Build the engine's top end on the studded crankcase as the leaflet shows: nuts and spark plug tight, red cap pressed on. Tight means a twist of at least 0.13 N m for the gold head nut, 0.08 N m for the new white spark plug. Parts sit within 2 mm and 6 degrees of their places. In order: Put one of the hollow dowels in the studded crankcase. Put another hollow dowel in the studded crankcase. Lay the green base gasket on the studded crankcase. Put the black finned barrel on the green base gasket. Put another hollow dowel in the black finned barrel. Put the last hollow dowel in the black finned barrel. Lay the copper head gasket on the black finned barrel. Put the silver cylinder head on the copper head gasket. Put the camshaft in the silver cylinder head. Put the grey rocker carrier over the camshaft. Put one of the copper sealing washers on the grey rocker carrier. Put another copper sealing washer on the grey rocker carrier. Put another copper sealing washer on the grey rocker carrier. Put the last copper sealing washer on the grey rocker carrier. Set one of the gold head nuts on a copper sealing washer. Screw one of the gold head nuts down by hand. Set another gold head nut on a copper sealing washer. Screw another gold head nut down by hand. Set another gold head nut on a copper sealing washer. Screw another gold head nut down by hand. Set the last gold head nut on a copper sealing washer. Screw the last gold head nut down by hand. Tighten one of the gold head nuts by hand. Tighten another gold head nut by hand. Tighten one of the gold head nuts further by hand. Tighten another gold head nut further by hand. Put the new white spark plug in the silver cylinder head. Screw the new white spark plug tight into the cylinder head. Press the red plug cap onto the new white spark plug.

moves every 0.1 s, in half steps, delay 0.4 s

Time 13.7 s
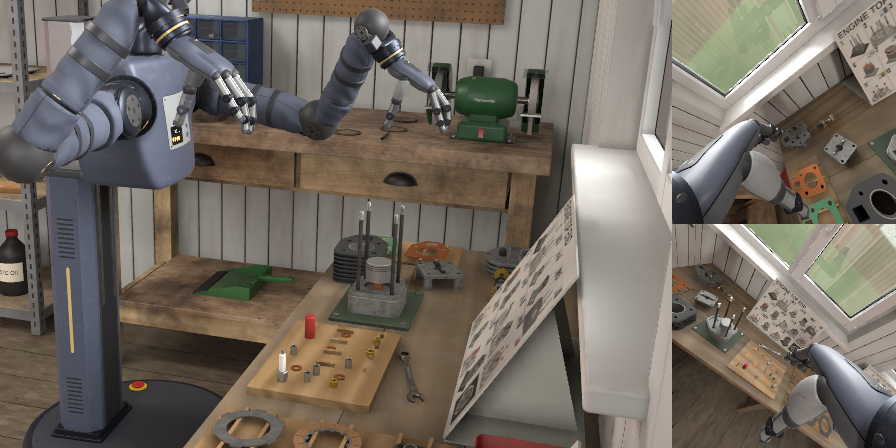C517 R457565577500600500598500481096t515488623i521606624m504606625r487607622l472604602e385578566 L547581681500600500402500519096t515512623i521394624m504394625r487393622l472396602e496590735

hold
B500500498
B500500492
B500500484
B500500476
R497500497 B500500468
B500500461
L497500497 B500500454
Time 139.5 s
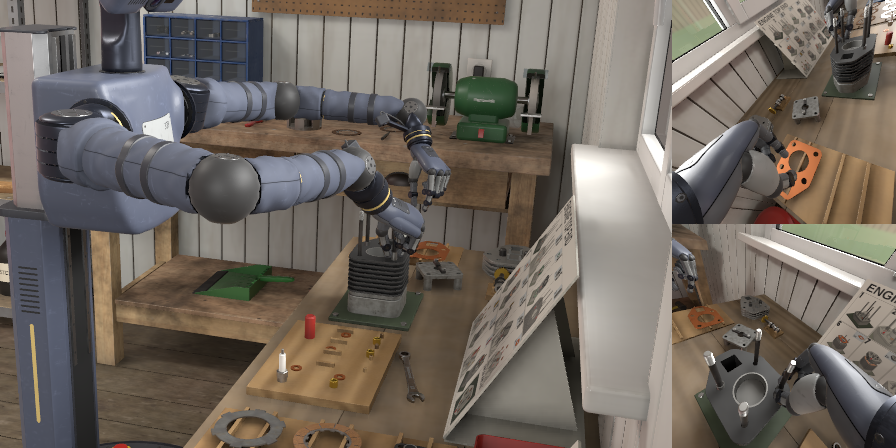C517 R534627609492593537598500520000t515537624i516558625m507544569r490541561l479540555e469576519 L556630707485598486441503581010t515471624i515435626m506457574r490460566l479461560e473581747

R500502500509500502500
R499502499509500502500
Rt502507498m500500499r500501499l500500499
R497502500497500500500
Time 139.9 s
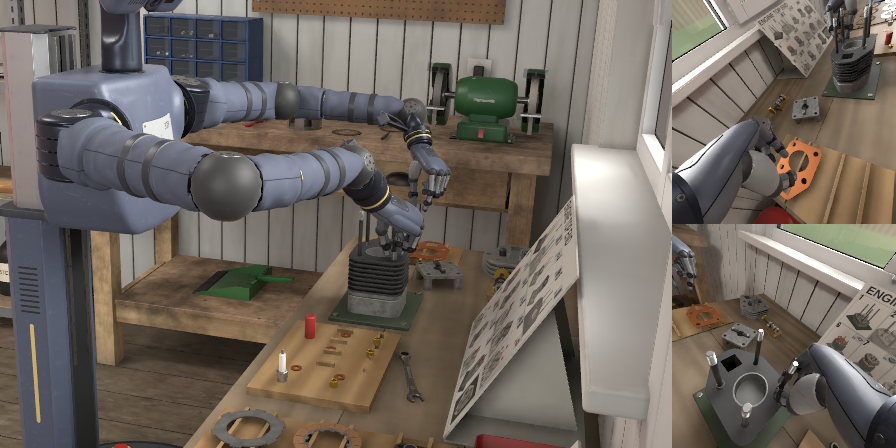C517 R534626609493594535598500520000t514537624i516558625m507544569r490541561l479540555e469576519 L555630707485598486441503581010t515471624i515435626m506457574r490460566l479461560e473581747

R497502503493500499500
R500502503491500498500
hold
R500500500503500500500
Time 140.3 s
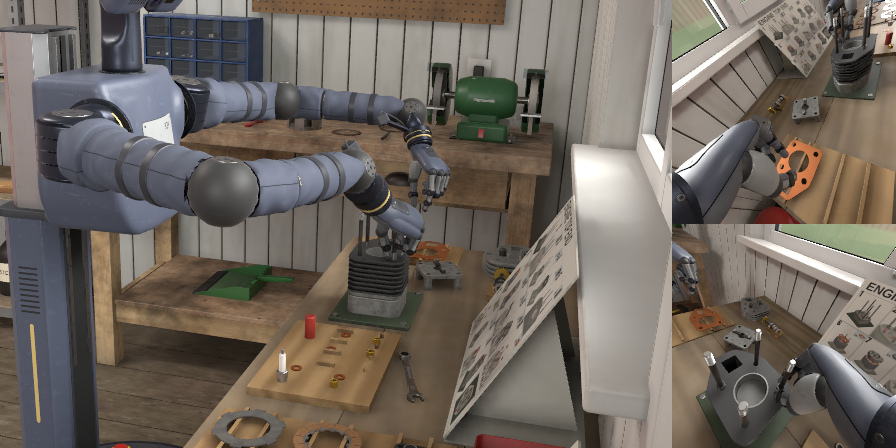C517 R534627609492592539598500520000t514537624i516558625m507544568r490541560l479541554e468577519 L556630706485598486441503581010t515471624i515435626m506457574r490460566l479461560e473581747

R501500499506500503500
hold
R500502500
hold
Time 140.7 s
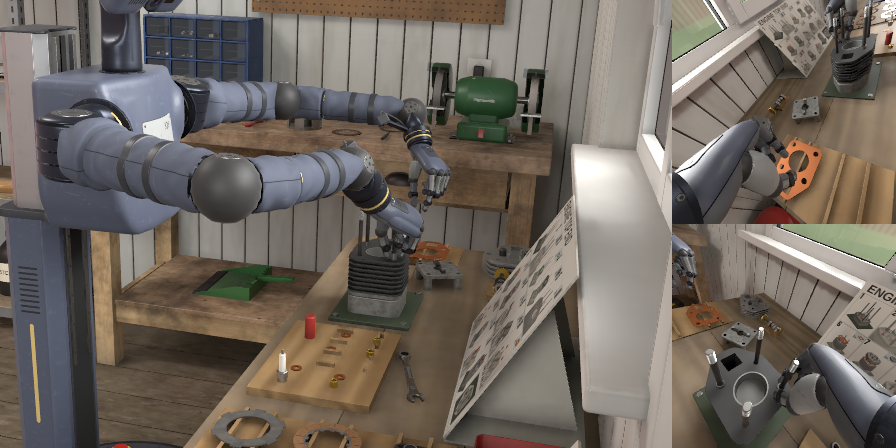C517 R534627609493594535598500520000t515537624i516558625m507544568r490542560l479541554e469577519 L556630707485598486441503581010t515471624i515435626m506457574r490460566l479461560e473581747

hold
Rt501504499i500496499
Rt500501500i500499500
R500500500t500499500i500501500
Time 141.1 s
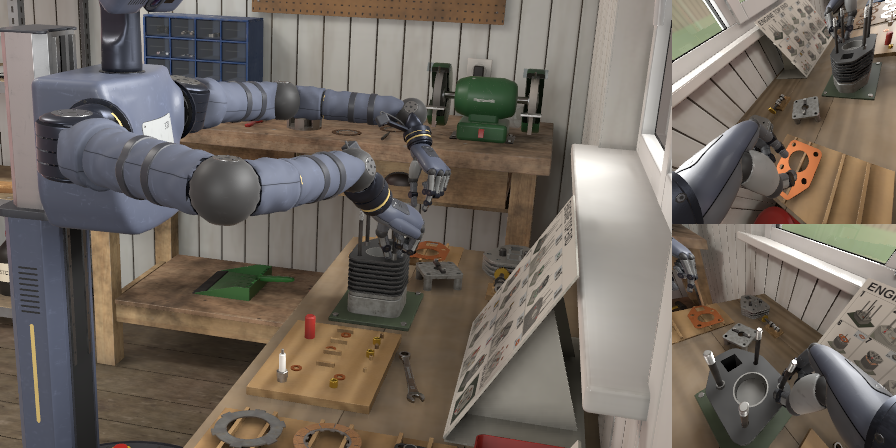C517 R534627609492593537598500520000t515537624i516558625m507544568r490542560l479541554e469577519 L555630707485598486441503581010t515471624i515435626m506457574r490460566l479461560e473581747

Rt500498500i500502500
Rt500496500i500503500
Rt500494500i500505500
Rt500493500i499504500m500500502r500500502l500500502
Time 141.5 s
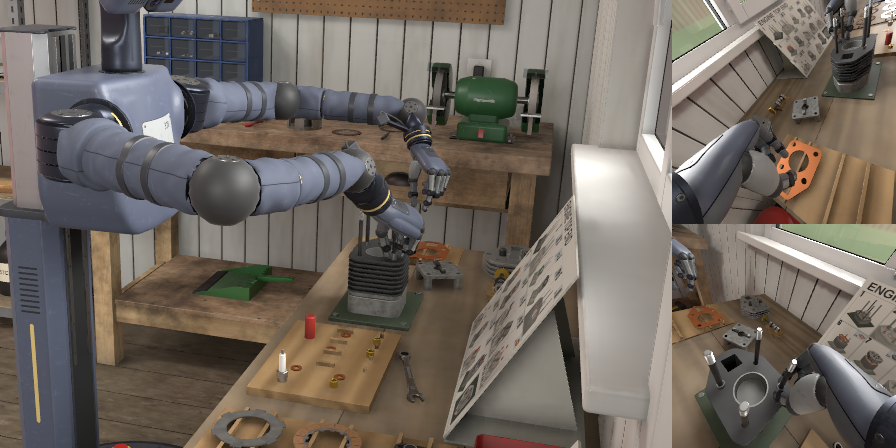C517 R534627609492593537598500520000t515536625i516559626m507544568r490542560l479541554e469577519 L555630707485598486441503581010t515471624i515435626m506457574r490460566l479461560e473581747

Rt500493500m500501503r500500503
Rm500501504
Rm500500502r500500502l500500502
Rm500500502r500500502
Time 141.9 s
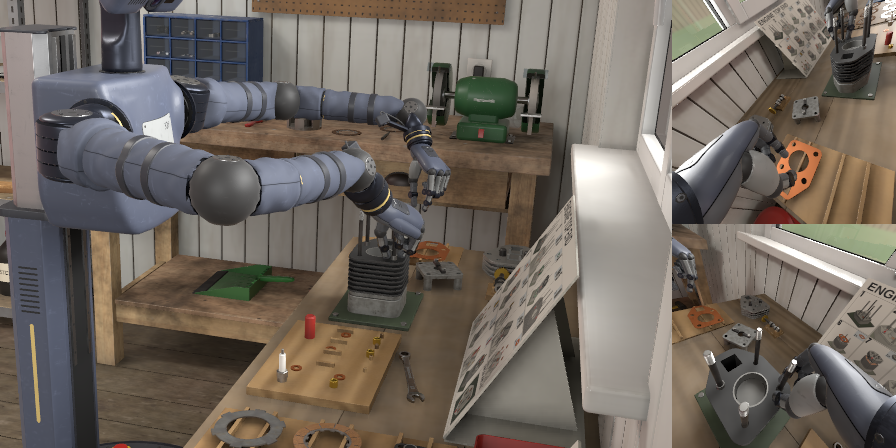C517 R534627609492593537598500520007t515531624i516563625m507544568r490542560l479540554e469577519 L556630707485598486441503581010t515471624i515435626m506457574r490460566l479461560e473581747

Rm499500502l500500502
Rr500500502
Rt500501500m500500502r500499501
Rr500499501l500499501
Rr500499501
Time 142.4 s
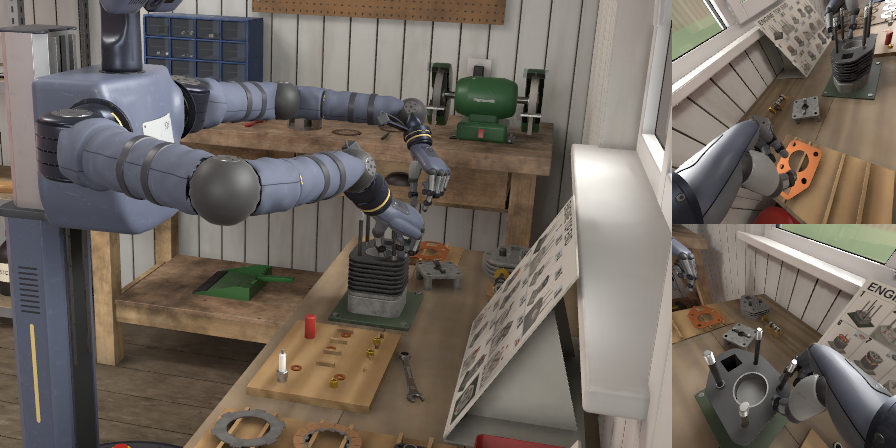C517 R534627609492593537598500520012t515527624i515564625m506544573r490542564l478540558e469577519 L556630707485598486441503581010t515471624i515435626m506457574r490460566l479461560e473581747

Rt500501500 Lt500505501i500493501
Rl501499501 Lt499518503i499479502
Rt500501500 Lt500531501i499467500
Lt500535497i500469497
Li501479496
Lt500513497
hold
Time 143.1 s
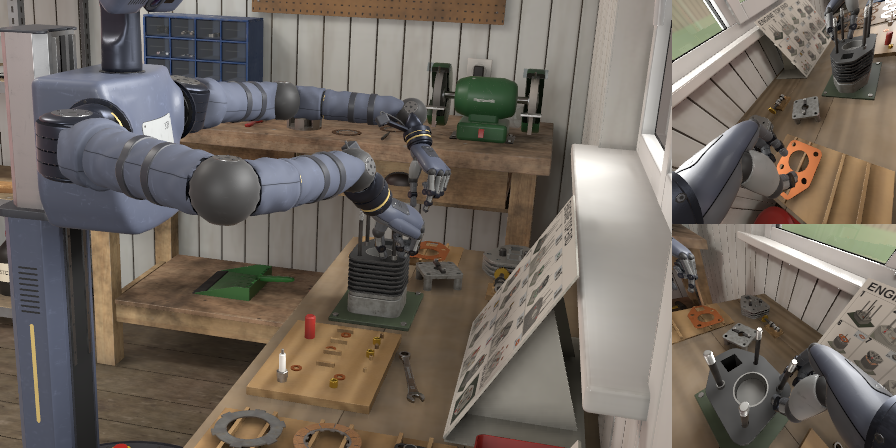C517 R534627609492593537598500520011t515528624i515564625m507544574r490540566l479539560e469577519 L556630707485598486441503581028t515482627i514422628m506457574r490460566l479461560e473581747

hold
hold
hold
R499498499 Lt500498501i500503501
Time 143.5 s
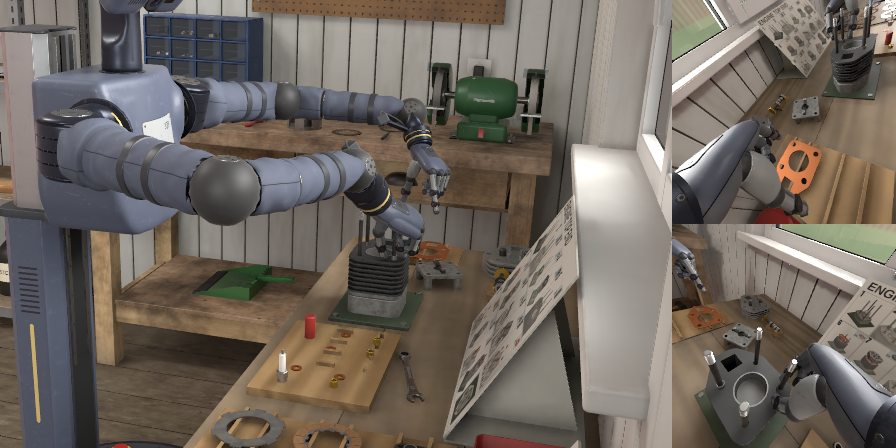C517 R534627609492593537598500520010t515529624i515564625m507544574r490540566l479539560e469577519 L556630707485598486441503581070t515511623i515395624m506457574r490460566l479461560e473581747

R500486497 L500494500t500486502i500514502
R502474491 L500496500t501484501i500517499
R506468470 L500528500t501487501i500514496
R507468450 L500566500t500494500i500511486
R505478432496502499500e468484463 L500582500i501511484
R499490418493504499500e463482461 L500580500i501510488
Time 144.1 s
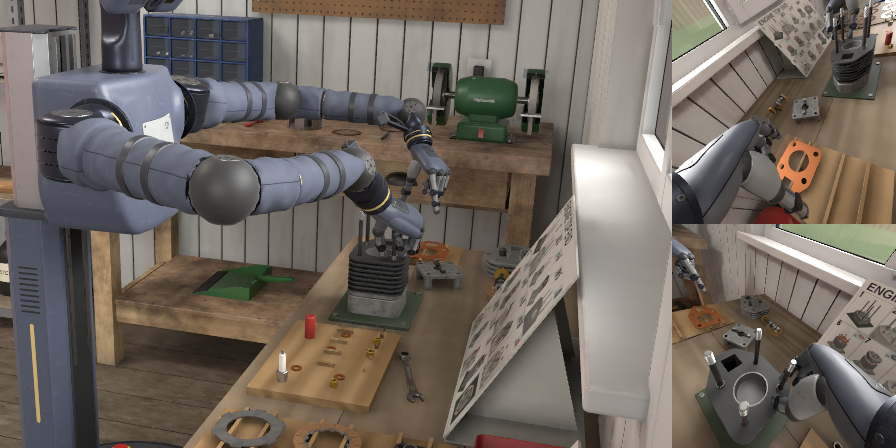C517 R534625608492593537598500520010t515529624i515564625m507544574r490540566l479539560e468576518 L556630707485598486441503581061t514506624i515403626m506457574r490460566l479461560e473581747

R489502407490506499500 L499562499t500496494i500503495
R485508400486506498500 L499540499t500491487i500503499
R483510399484506499500 L500516500t501489483i500503500
R483512399484508499500 Lt501490487
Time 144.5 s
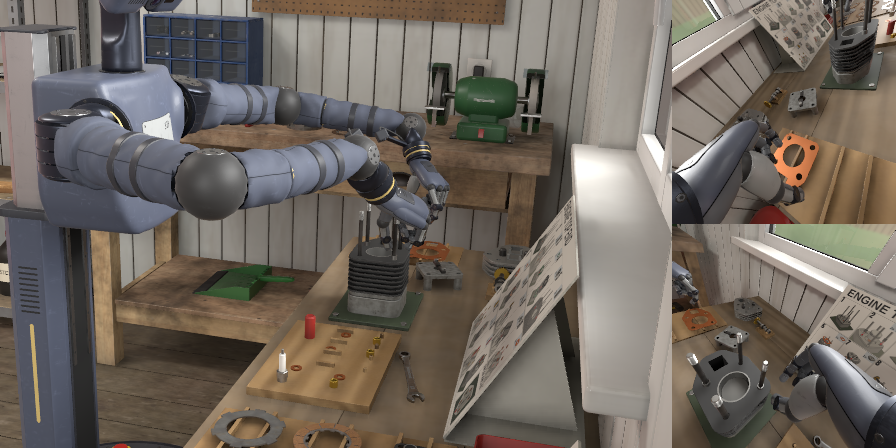C517 R536620596493594535598500519010t515529624i515564625m507544574r490540566l479539560e462572511 L556644707485598486441503581042t515496625i516422610m506457574r490460566l479461560e475586745

R484512402486508498500e450496466 Lt500496498
R485512400484506499500e447494469 Lt499500502i500503499m500500498r500500498l500500498
R483514399484506499500e446494470 Lt500498498i500500499m501500500r499500500l500499500
R483514399486508501500 Lt501499496i500499500r500500501l500500501
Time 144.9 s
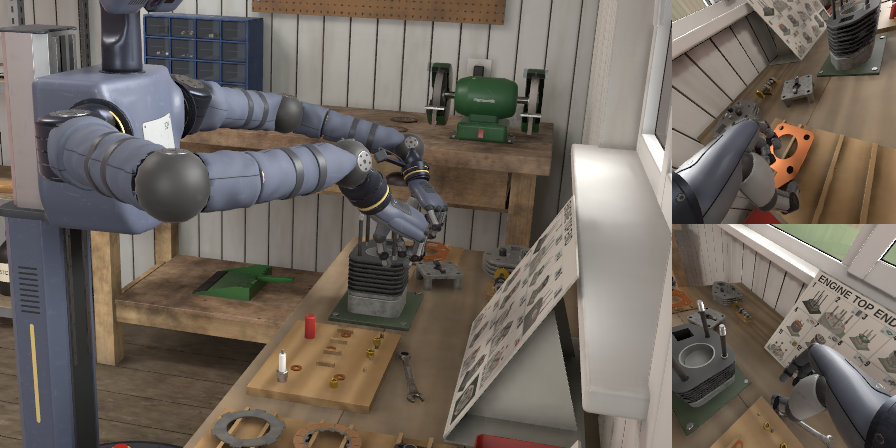C517 R533622573496597526599501513010t515529624i515564625m507544574r490540566l479539560e450572501 L556652707485598486441503581029t516485611i516426608m506457574r490460566l479461560e475588744

R485508400486508498500 Lm500500501l500500501
R484514402486506498500 Lt500500499i500500501
R485512406487506499500 Lt500498500
R487510413487506499500
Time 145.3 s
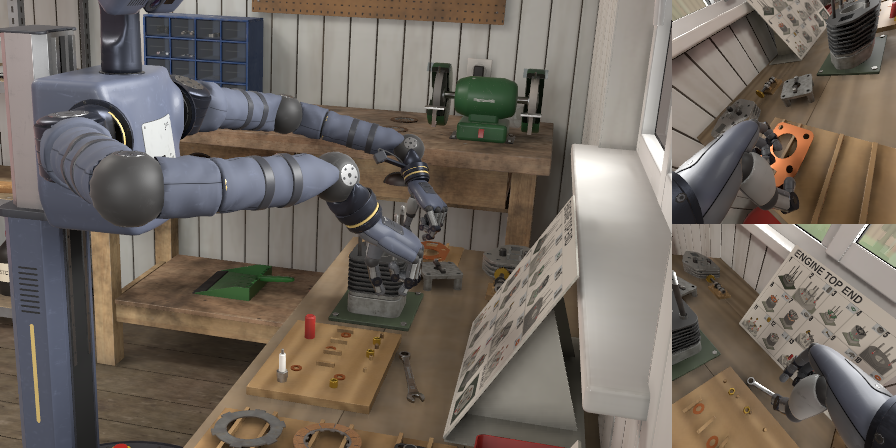C517 R529625551498599515600501508010t515529624i515564625m507544574r490540566l479539560e438572494 L556652707485598486441503581025t516482609i517428607m506457574r490460565l479461559e475588745

R489508434489506501500
R494506459493504499500
R498502482e493492499
R498500493e500494500
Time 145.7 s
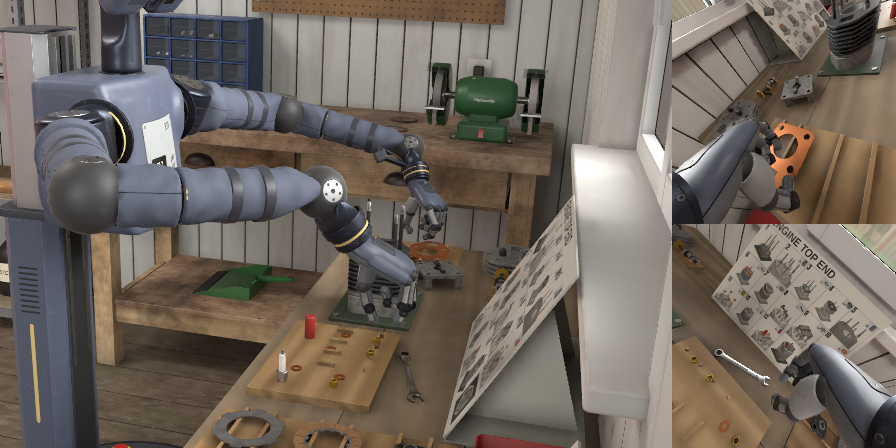C517 R526627528500600505600500503010t515529624i515564625m507544574r490540566l479539560e428573490 L556651707485598486441503581024t516481607i517427608m506457574r490460566l479461560e475588744

hold
hold
L500510500
L499520501
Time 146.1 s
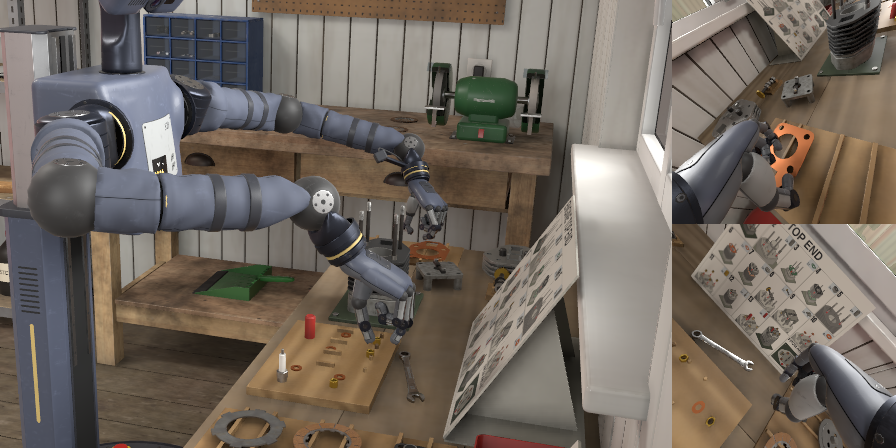C517 R525628520500600500600500500010t515529624i515564625m507544574r490540566l479539560e426573490 L556651707485598486441503581023t516480607i517427608m506457574r490460566l479461560e475588744

L499524501
L500524500
L500520500
L500514500
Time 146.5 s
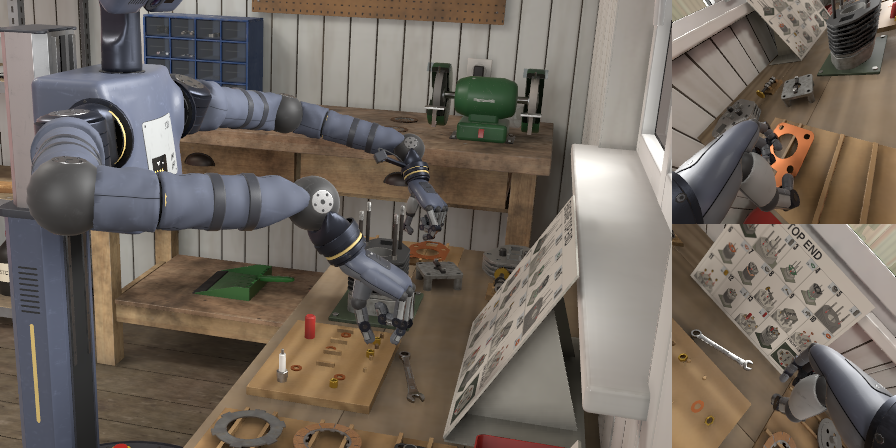C517 R524628520500600500600500500010t515529624i515564625m507544574r490540566l479539560e426573490 L556653707485598486441503581023t516480607i517427608m506457574r490460566l479461560e475589744

L500506500
Li500499500
R501500501
Li499498500
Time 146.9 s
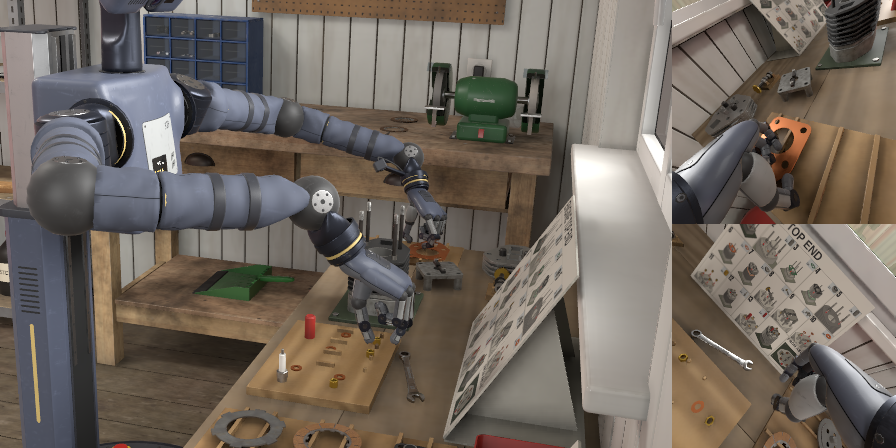C517 R524628520500600500600500500010t515529624i515564625m507544574r490540566l479539560e426573490 L555658707485598486441503581023t516480607i517427608m506457574r490460566l479461560e476591743

Lt500496500i500504501
L500502500t500495500i500504501
Lt501495500
Li501505500
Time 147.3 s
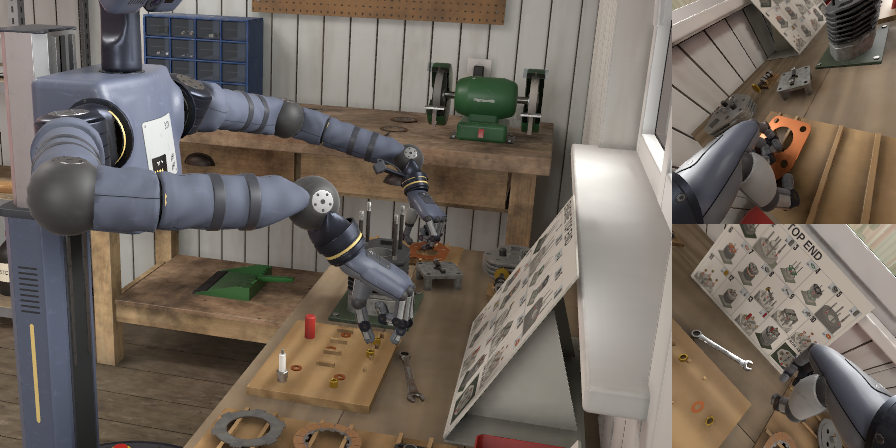C517 R525628521500600500600500500010t515529624i515564625m507544574r490540566l479539560e426573490 L556658707485598486441503581023t516480607i517427607m506457574r490460566l479461560e476591743

Lt500503500i501505500
Lt500500499i501503499m500500499r500500499l500500499
Lt500498499i500502499m500500497r500500497l500500498
Lt500495499i500503499l500500497
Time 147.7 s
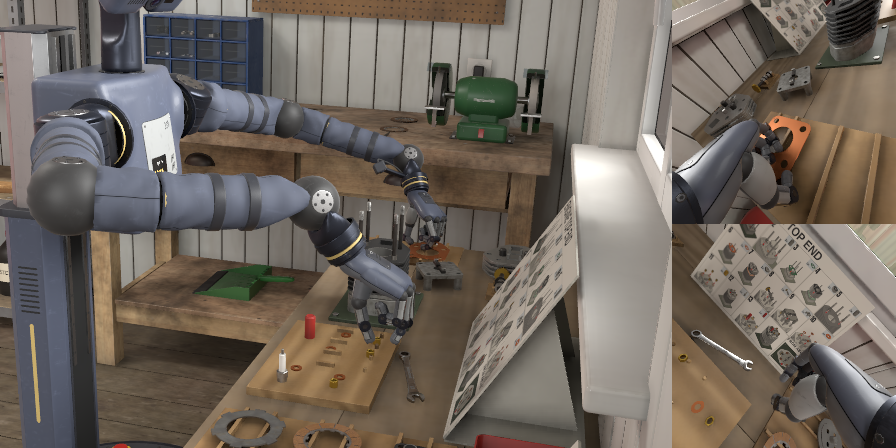C517 R525628520500600500600500500010t515529624i515564625m507544574r490540566l479539560e426573490 L556658707485598486441503581016t517475607i517431608m506457574r490460566l479461560e476591743

Lm500500497r500500497
Lm500500498r500499498l501499498
Lm500500498
L500502500r500499499
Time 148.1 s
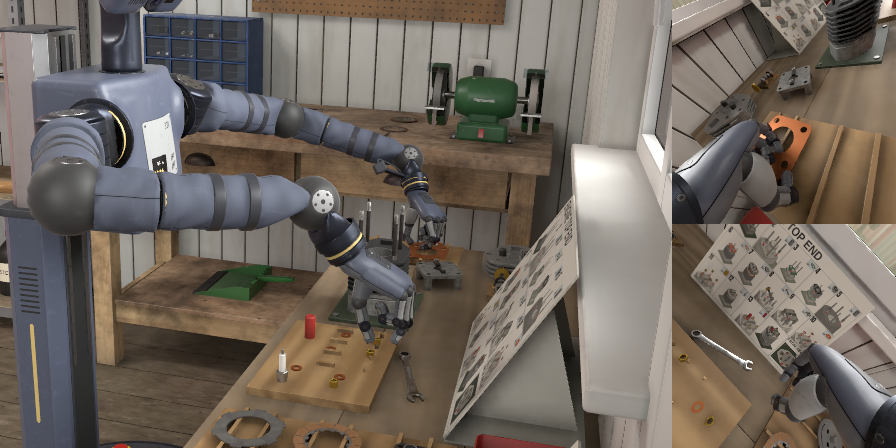C517 R525628520500600500600500500010t515529624i515564625m507544574r490540566l479539560e426573490 L555658707485598486441503581016t517475606i517433607m506457572r490460564l478461558e476591743

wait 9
L500492500
L500478500
L501460499499498501500l500500499
L501450499i501505498m500499498r499500498
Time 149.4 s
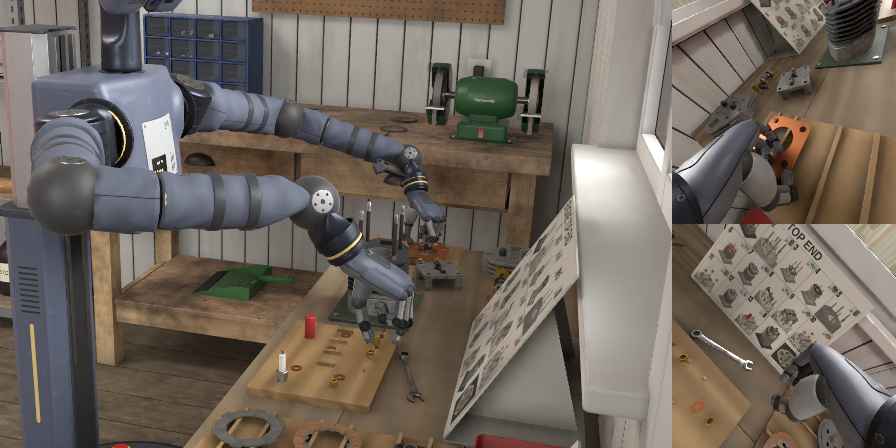C517 R525628520500600500600500500010t515529624i515564625m507544574r490540566l479539560e426573490 L555658707485598486441503581015t517475607i517433608m506457569r490459562l479460556e476591743

L500452500500500500500t501496499m500500497r499500497l500500498e496476507
L500464500i501506497l500500498
L500480500t500496498m500500497r500499497l500499498
Ll500499498
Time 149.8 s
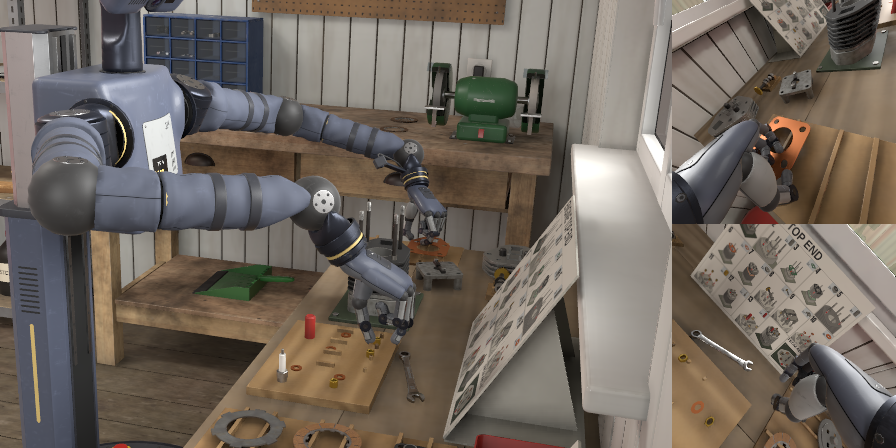C517 R525628521500600500600500500010t515529624i515564625m507544574r490540566l479539560e426573490 L555652707485598485440502580015t517475606i517433608m506457569r490459562l479460556e475588745

Lt500495498
Li501507497
L499496499t500494498
L499482499i501508496
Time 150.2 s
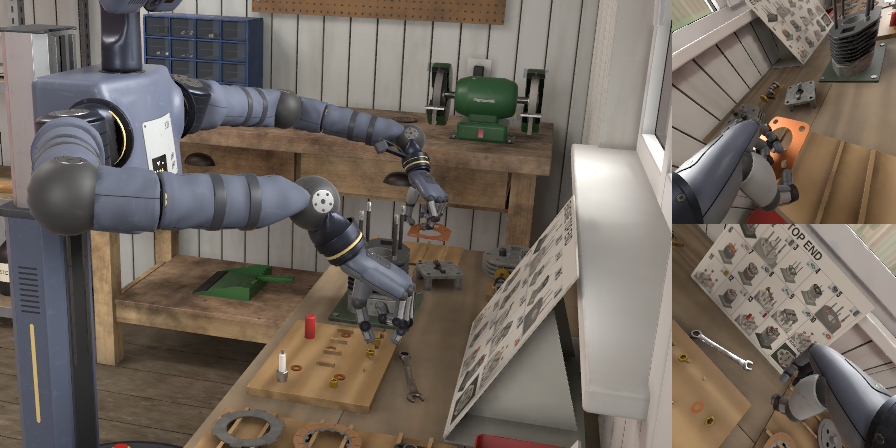C517 R525628520500600500600500500010t515529624i515564625m507544574r490540566l479539560e426573490 L555646707485598486440502580015t518475607i517433608m506456565r490458558l478459553e474586745

L498464493t500493497i502509496m500499500
L487454467
L474452439t501492497i502510496m500499499r500499499l500500499
L468450422
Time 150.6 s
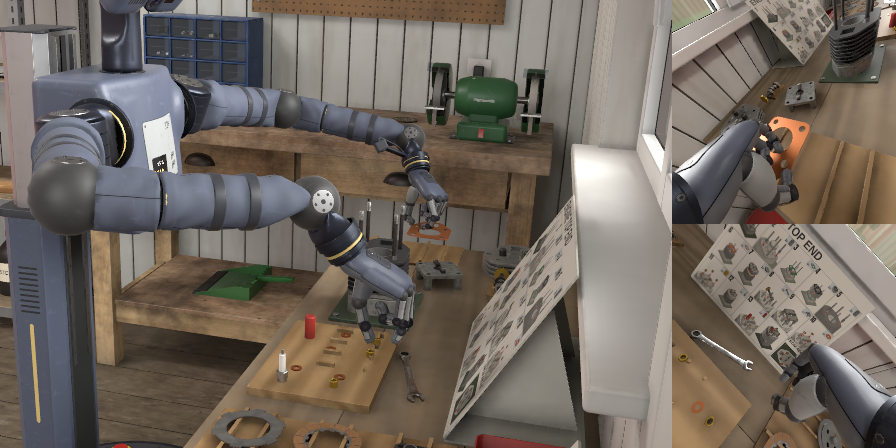C517 R525628521500600500600500500010t515529624i515564625m507544574r490540566l479539560e426573490 L555644707484598486440502580015t517474607i517433608m506456565r490458557l478459552e474585746

L466448418
L466448415499500499500
L466448415e503482500
L466448415e510480495
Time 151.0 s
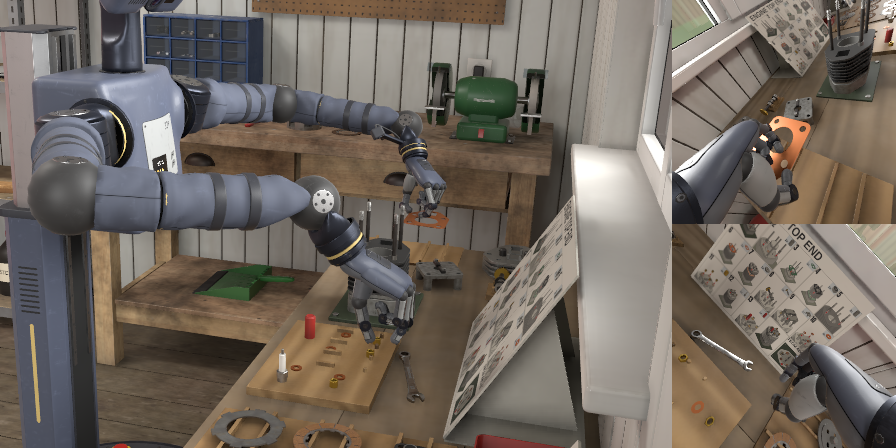C517 R525628521500600500600500500010t515529624i515564625m507544574r490540566l479539560e426573490 L551634695485598486440502580015t517474607i518433608m506455564r490457557l478459552e471582748

L464448414
L464450414499502499500
L466450415
L466450415
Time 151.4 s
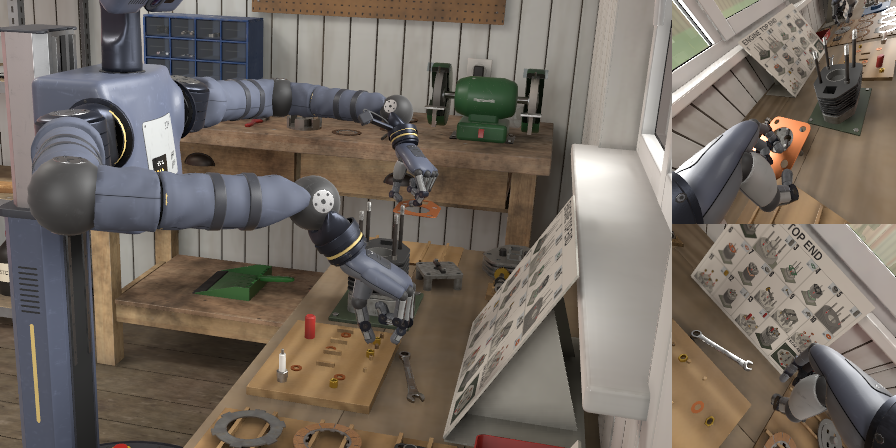C517 R525628521500600500600500500010t515529624i515564625m507544574r490540566l479539560e426573490 L543622676485598485440503580015t517474607i518433608m506455564r490457557l478459551e472578748

L464452414
L463462410e537482468
L463474407499500499500e540482461
L463488410e540486458
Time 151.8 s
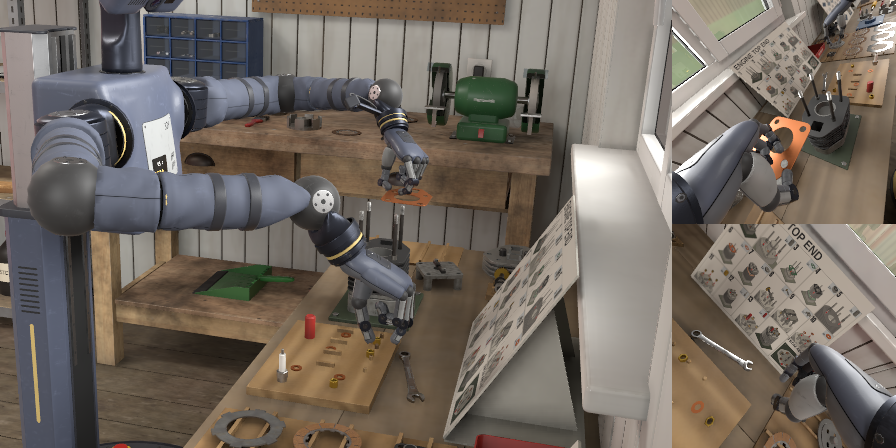C517 R525628521500600500600500500010t515529624i515564625m507544574r490540566l479539560e426573490 L536611657486598485441504581015t517474607i518433608m506455564r490457557l478459551e477576744

L466496418e537488458
L476502440e529494464
L485506465
L492504485
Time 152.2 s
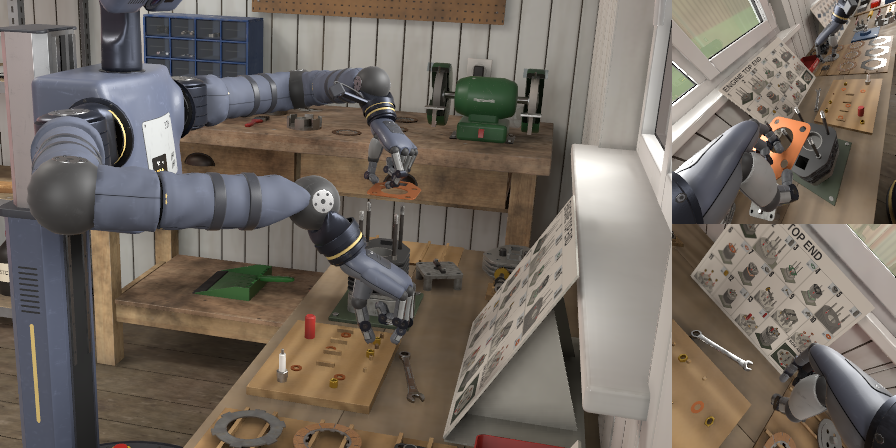C517 R525628520500600500600500500010t515529624i515564625m507544574r490540566l479539560e426573490 L527606637486598485441504581015t517474607i518433608m506455564r490457557l478459551e486572735

hold
hold
hold
L499510501500498497500
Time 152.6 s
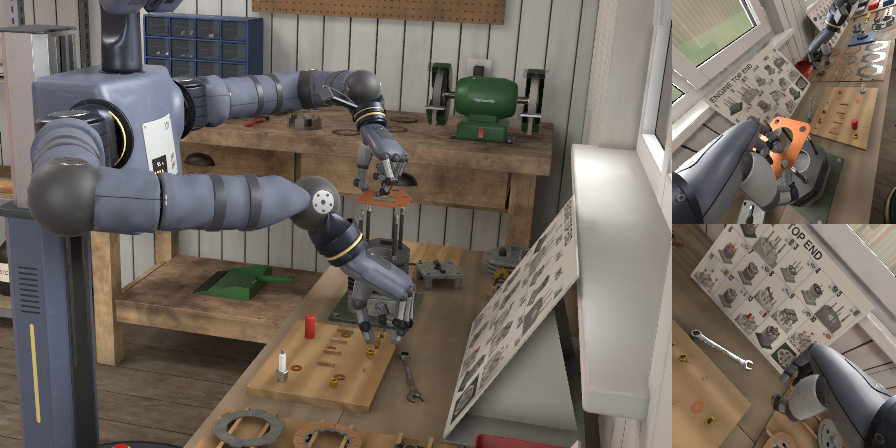C517 R525628520500600500600500500010t515529624i515564625m507544574r490540566l479539560e426573490 L524606628486598485441504580015t517474607i518433608m506455564r490457557l478459551e491572730

L499522504498498496500
L499526504
L499530501
L500542500
L500554500t500492497i501510494m500500499r500500499
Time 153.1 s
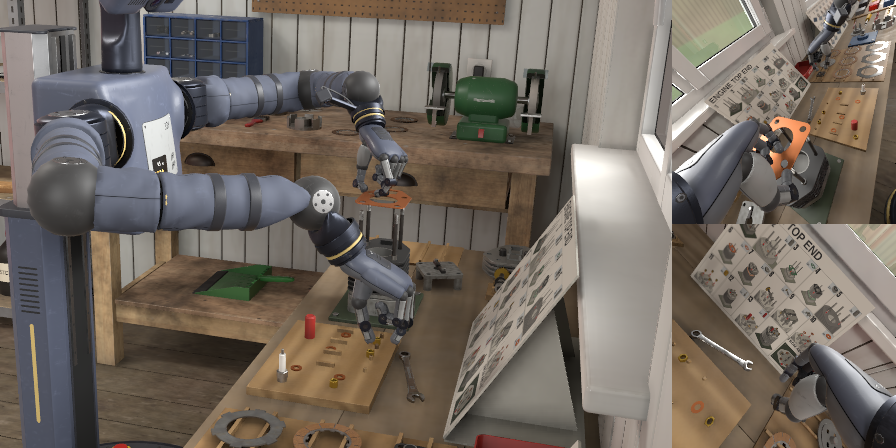C517 R525628520500600500600500500010t515529624i515564625m507544574r490540566l479539560e426573490 L523608628488598485440505580015t517474607i518433608m506455564r490457557l478459551e490573731

L500552500499500501500
L500546500496500504500
L501536501492500509500
L501528501489500512500
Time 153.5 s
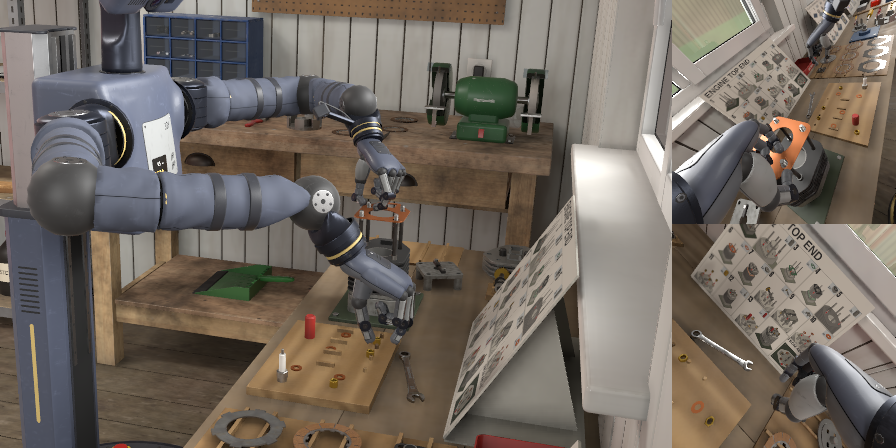C517 R525628520500600500600500500010t515529624i515564625m507544574r490540566l479539560e426573490 L523616628488598484440506580015t517474607i518433608m506455564r490457557l478459551e490577732

L501522501489500512500e493510507
L501516501491500510500
L501508501495500506500
hold
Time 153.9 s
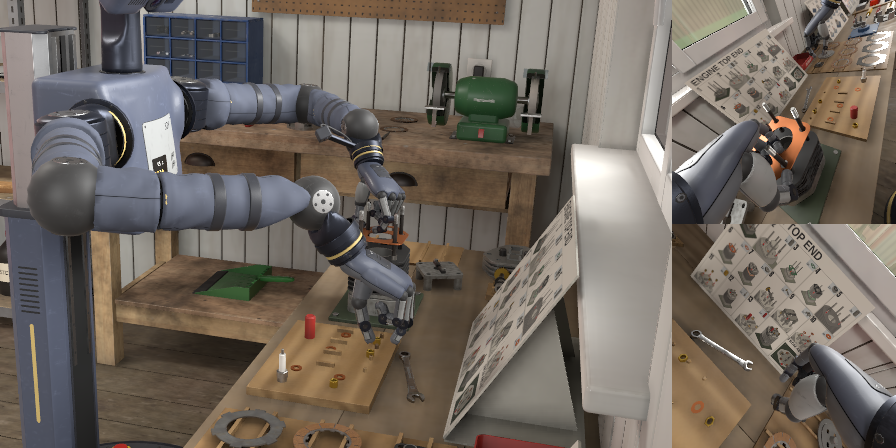C517 R525628520500600500600500500010t515529624i515564625m507544574r490540566l479539560e426573490 L523626628483597480440506580015t517474607i517433608m506455563r490457556l478459551e489582732

L499500501
hold
hold
hold
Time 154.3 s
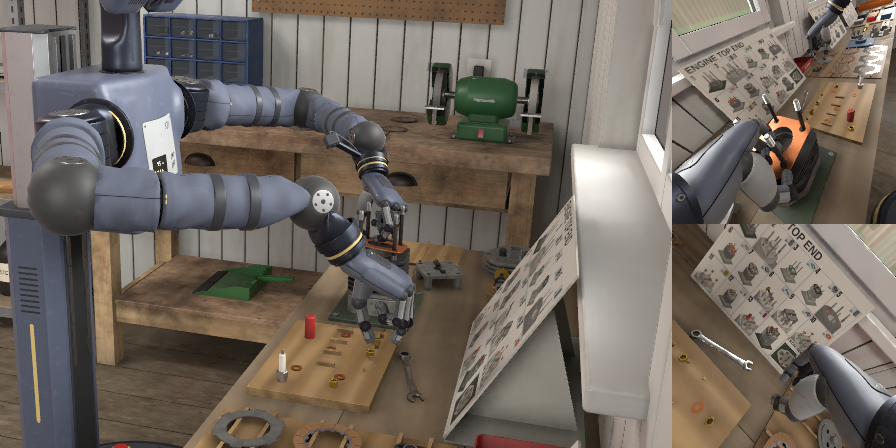C517 R525628521500600500600500500010t515529624i515564625m507544574r490540566l479539560e426573490 L523629628477594475440506580015t517474607i517433608m506455563r490457556l478459551e488583733

L499500499506498503500
L497502497509496505500
L499502499506494503500
L500502500501494501500
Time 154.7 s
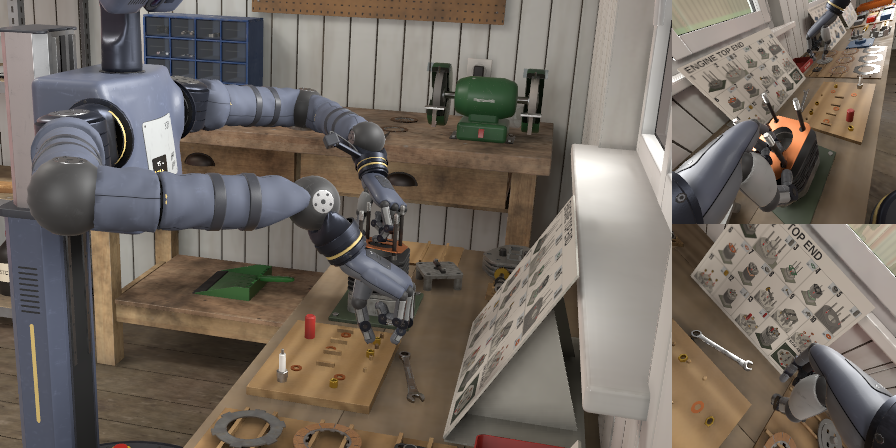C517 R525628521500600500600500500010t515529624i515564625m507544574r490540566l479539560e426573490 L523629628477594475440506580015t517474607i517433608m506455563r490457556l478459551e488583733

L500500500500500500500
L499500499500506500500
L499502499500506500500
L499502499500506500500
